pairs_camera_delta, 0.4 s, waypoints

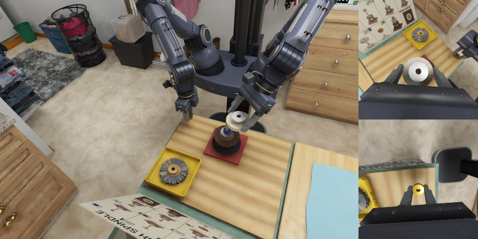R 41 -17 937, 12 67 74, 44 -70 56, 29. L 193 -2 716, -44 73 53, -32 -67 67, 79. Base. Camera 752, -12 -67 -74

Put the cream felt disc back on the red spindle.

R: position x=+0 y=+0 z=+0 grip=-28 | L: position x=-27 y=-11 z=+27 rotation rx=-0.1 ry=+0.0 rz=+0.1 grip=-11 | base forward=+0 left=+0 turn_left=+0.0
